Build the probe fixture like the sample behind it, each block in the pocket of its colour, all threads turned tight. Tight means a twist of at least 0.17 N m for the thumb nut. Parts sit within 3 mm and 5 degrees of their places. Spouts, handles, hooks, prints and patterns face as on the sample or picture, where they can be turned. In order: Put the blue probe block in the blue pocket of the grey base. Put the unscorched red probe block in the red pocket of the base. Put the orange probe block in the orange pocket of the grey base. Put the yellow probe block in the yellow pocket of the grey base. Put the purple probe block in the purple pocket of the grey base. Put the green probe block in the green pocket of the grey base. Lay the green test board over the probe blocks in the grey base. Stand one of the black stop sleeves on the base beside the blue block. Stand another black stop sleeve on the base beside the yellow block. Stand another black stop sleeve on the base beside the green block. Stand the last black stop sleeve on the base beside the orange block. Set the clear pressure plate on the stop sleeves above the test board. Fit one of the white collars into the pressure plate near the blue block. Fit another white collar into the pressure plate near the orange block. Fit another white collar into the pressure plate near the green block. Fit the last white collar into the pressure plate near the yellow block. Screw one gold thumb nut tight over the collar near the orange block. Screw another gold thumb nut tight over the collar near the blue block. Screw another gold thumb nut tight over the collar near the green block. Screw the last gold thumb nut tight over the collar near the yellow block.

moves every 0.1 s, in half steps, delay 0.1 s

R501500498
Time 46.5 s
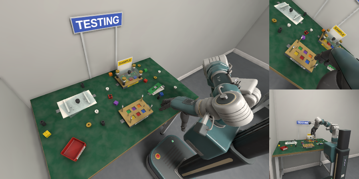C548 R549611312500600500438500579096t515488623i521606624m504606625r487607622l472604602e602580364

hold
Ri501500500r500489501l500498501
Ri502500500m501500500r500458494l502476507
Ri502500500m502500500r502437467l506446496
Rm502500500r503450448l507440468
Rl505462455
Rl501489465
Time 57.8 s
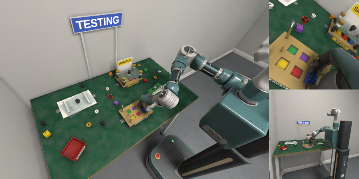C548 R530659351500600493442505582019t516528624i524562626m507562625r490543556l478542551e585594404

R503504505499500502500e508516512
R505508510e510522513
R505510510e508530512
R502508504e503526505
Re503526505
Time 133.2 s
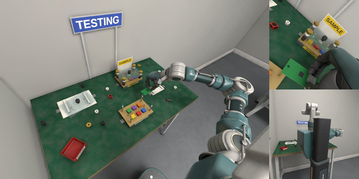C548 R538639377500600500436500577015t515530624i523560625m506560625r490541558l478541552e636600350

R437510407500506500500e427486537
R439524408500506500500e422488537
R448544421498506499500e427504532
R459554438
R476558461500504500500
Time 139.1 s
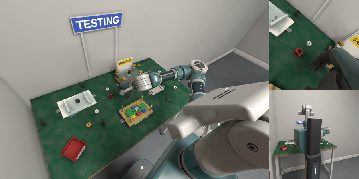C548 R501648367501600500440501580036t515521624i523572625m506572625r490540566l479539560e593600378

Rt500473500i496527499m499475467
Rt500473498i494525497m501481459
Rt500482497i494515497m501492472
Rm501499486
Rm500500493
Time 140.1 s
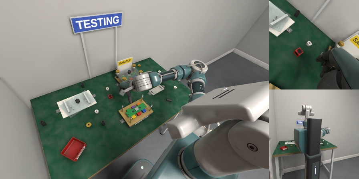C548 R501648367502600500438501578070t515489623i515602625m506544575r490540566l479539560e594600378

R535494536509462491500t500512500
R537498537509462491500t500511500
R537500537511462492500t500512500i500494499
R538502535511462492500t500513500i500489500
R540504534512464495500t500511500i500486500
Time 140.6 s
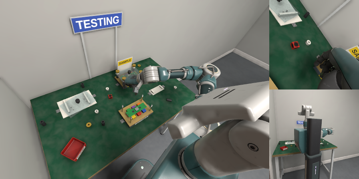C548 R510646377507599509416501555044t515507624i515588625m506544575r490540566l479539560e609600372

R541504532512464495500t500510500i500487500
R542504531512462495500t500508500i500495500
R542504531512462495500t500501500i500496500
R543506529513462498500t500502500i499497500
R547508526513464498500i500497500
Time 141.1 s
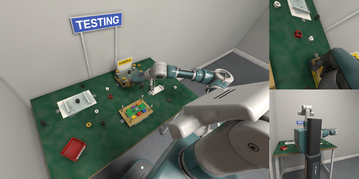C548 R520647386506598521403501525023t515521625i515573625m506544574r490540566l479539560e622601363

R549508523513462498500t500507499i500493499m501500497r500500498l500500498
R551508519513462498500t500501500i500499500m501500500r500500501l500501500
R552508518513462501500t500505499i500496499m500500499r500500499l500500499
R554508514513464501500t500499500i500502500m500500502r500500501l500500501
R554508510512462502500
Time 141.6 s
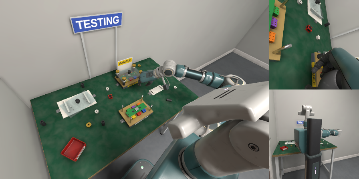C548 R532650393498595532400500493017t515524624i515569625m507543573r490540565l479539559e633601353

R555508504512462502500m500500501
R557508500512462502500
R558508496512462502500
R557510493511462504500
R554510489510462506500e523526458
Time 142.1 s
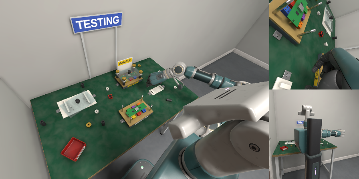C548 R546652394484591539408500461018t515524624i515570625m506543574r490540566l479539560e642601342

R553508486510462506500e523530460
R554508482510462506500e520530461
R555508480510462506500e514520467
R553510479509462508500e512518470
R551510478509462509500e510514474
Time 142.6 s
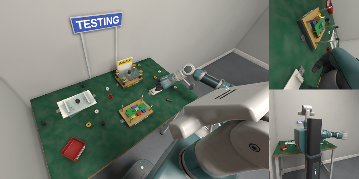C548 R559654391465585539425500434018t515524624i515570625m506543574r490540566l479539560e647607332

R550510476509462509500
R549508475509462509500
R549510475506464510500
R549510475506464510500
R549512475506464510500
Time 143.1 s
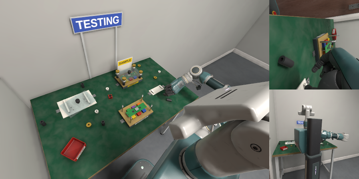C548 R571656385446579530450499413018t515524624i515570625m506543574r490540566l479539560e649610325

R547512474506462510500
R541514477503462511500
R534516480501464510500
R519512490502478505500
hold
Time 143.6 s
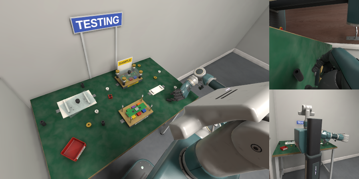C548 R582659378431571513480499402018t515524624i515570625m506543574r490540566l479539560e649612324

R498500499500498500500
hold
hold
R498508499
R498518499499500497500
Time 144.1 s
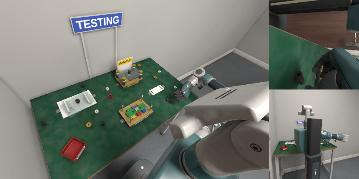C548 R583660378430570510484499401018t515524624i515570625m506543574r490540566l479539560e649612325

R498526499
R498526499
R498524499
R498518499
R498510499
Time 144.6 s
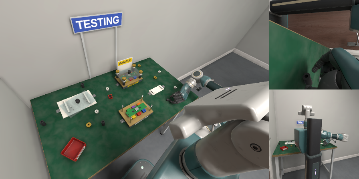C548 R583665378431571510484499401018t515524624i515570625m506543574r490540566l479539560e649612326

hold
hold
hold
R498500499t500505500i499497500
R498502499
hold
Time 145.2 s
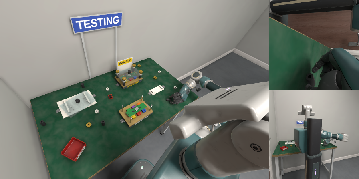C548 R583667378431571510484499401015t515526624i515569625m506543574r490540566l479539560e649612327

Rt500503500i500497500
R499500497t500503500i500497500
Rt500503500i500496500
Rt500503500i500496500
Rt500503500
Rt500503500i501496500
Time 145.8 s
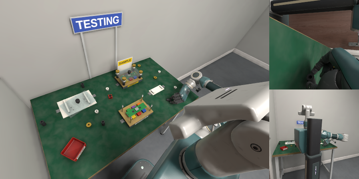C548 R583667378431571510484499401008t515531624i515564625m506543574r490540566l479539560e649612327

Rt500499500
Rt500501500i500499500
R498496499t501508498i501494498m500500498r500500499l500500499
R497480501500500496500t501514496i501489496m500500497r500500497l501500497
R496462500500498491500t501514496i502488496m500500497
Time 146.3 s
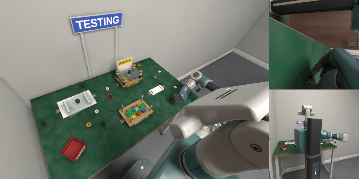C548 R583667378431571510484499401005t515533624i516562625m506543574r490540566l479539559e649612327

R485452498497496480500t501514496i502488496m500500497r500500497l501501497
R471450498496494470500m500500497r500500497l501500497
R459452500495494463500m500500497l500500498
R454456500495492463500m500500497r500500497l500500498
R452462500495492463500
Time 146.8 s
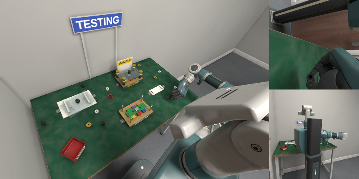C548 R579657378445583506488500401003t515534624i516561625m507544569r490540561l479539555e647608332

R448464498495492463500m500500497r500501497l500501498
R447466496498494462500
R447468493498494462500m500500497l500501498
R446470490498494462500m500501498r500501499
R445472488497492464500
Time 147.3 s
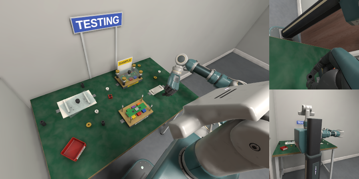C548 R568648377475597501494500400003t515534624i516561625m507544565r490541557l479541552e637603349

R445474483500492463500
R448476478500492463500m500501499r499501499l500501499
R448478473500494463500
R451480468500494463500
R454482463501494462500
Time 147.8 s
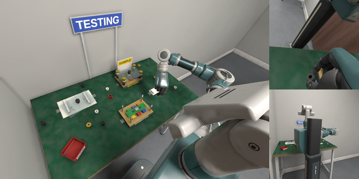C548 R556642373508600500501499400004t515534624i516561625m507545563r490542556l478542551e620600365

R458482460501492462500e425482540
R460484457500492463500e425476536
R461484455502492464500e423468530
R465488453503494463500e421470527
R467488452504494463500e424470521
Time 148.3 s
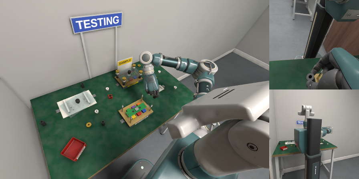C548 R546638364540592502508499400004t515534624i516561625m507546563r490542556l478542551e600595375

R471492449504492463500e421474518
R473496450504492463500e419480514
R479508460504494468500e428490510
R485520473503496474500t502513495r500501500
R494518485
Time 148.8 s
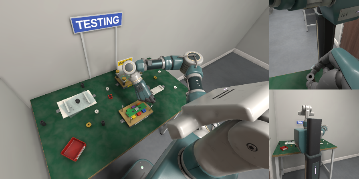C548 R540636353566574509514500401004t515534624i516561625m507546563r490542556l478542551e580589380

R498506495500500496500
hold
hold
R499500497
hold
hold
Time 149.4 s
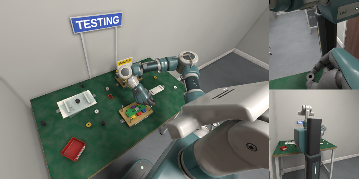C548 R539638352571570510514499401004t516534624i516561625m507546563r490543556l478542551e576590380

R500500496
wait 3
R501502498
R501506498
R501508498
R501508498
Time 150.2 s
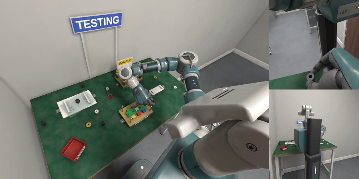C548 R539639352571570510514499401004t516534624i516561625m507546563r490543556l478542551e576590380

R501508498
R501508498
R499508497
R499508497
R499508497
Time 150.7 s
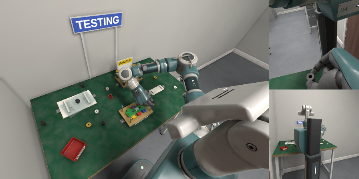C548 R539641352571570510514499401004t516534624i516561625m507546563r490543556l478542551e576591380

R500508496
R500508496
R499508497
R501510498
R501510498
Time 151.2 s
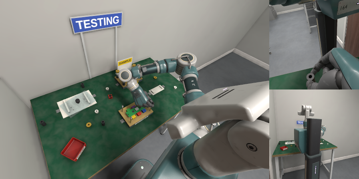C548 R539643352571570510514499401004t516534624i516561625m507546563r490543556l478542551e576592381

hold
R499502497
hold
hold
hold
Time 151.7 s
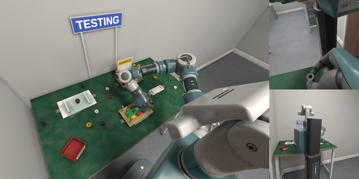C548 R539645352571570510514499401004t516534624i516561625m507546563r490543556l478542551e575593381

R502514497
R502530497
R501544498
R499546497
R499538497e490512501
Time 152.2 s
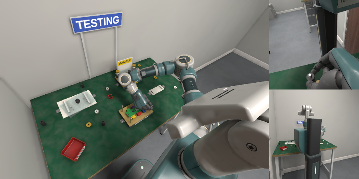C548 R540651352571570510514499401004t516534624i516561625m507546563r490543556l478542551e575595381

R499526497
R499512497t503513496
hold
hold
hold
